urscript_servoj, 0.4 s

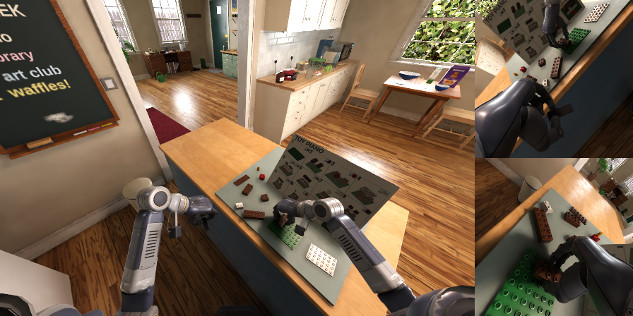R joints 78 38 -92 97 54 -61 -28, 454 -201 899, 1 0 -100, 74 68 0, 25, tips 15 26 124, 23 66 125, 7 66 124, -10 43 56, -22 42 51. L joints 25 14 -25 109 39 -99 -49, 413 118 975, 0 0 -100, -46 89 0, 4, tips 18 -33 107, 19 -59 108, 6 -45 63, -10 -43 56, -22 -42 51. Torso joints 685. Base. Camera 117 -2 1554, 75 -1 -66, -1 -100 0
servoj([1.3578, 0.6547, -1.6084, 1.6980, 0.9399, -1.0594, -0.4904]) # right
rq_move(188) # right
set_thumb([0.015, 0.026, 0.124]) # right
set_index([0.023, 0.066, 0.125]) # right
set_middle([0.007, 0.066, 0.124]) # right
set_ring([-0.010, 0.043, 0.056]) # right
set_little([-0.022, 0.042, 0.051]) # right
servoj([0.4421, 0.2469, -0.4429, 1.8969, 0.6782, -1.7247, -0.8474]) # left
rq_move(243) # left
set_thumb([0.018, -0.033, 0.107]) # left
set_index([0.019, -0.059, 0.108]) # left
set_middle([0.006, -0.045, 0.063]) # left
set_ring([-0.010, -0.043, 0.056]) # left
set_little([-0.022, -0.042, 0.051]) # left
set_torso([0.685])
set_base([0.000, 0.000, 0.0000])

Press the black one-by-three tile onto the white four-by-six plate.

servoj([1.3560, 0.6549, -1.6087, 1.6968, 0.9395, -1.0603, -0.4905]) # right
rq_move(189) # right
set_thumb([0.015, 0.025, 0.124]) # right
set_index([0.023, 0.067, 0.125]) # right
set_middle([0.006, 0.067, 0.124]) # right
set_ring([-0.011, 0.042, 0.056]) # right
set_little([-0.021, 0.041, 0.052]) # right
servoj([0.5149, 0.2471, -0.3775, 1.9184, 0.6635, -1.7501, -0.8307]) # left
rq_move(255) # left
set_thumb([0.017, -0.037, 0.104]) # left
set_index([0.020, -0.051, 0.104]) # left
set_little([-0.021, -0.042, 0.051]) # left
